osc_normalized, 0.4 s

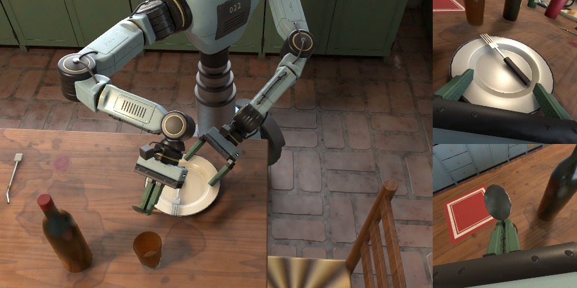R 465 -602 965, 29 -75 -60, -91 -40 6, 5. L 356 -359 791, -3 -89 -45, -100 3 0, 110. Camera 1025 -838 1909, -49 40 -77, 65 76 -2

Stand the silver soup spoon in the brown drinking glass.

[0.104, -0.246, 0.071, -0.316, -0.199, -0.118, 1.00, 0.000, 0.000, 0.000, 0.000, 0.000, 0.000, -1.00]
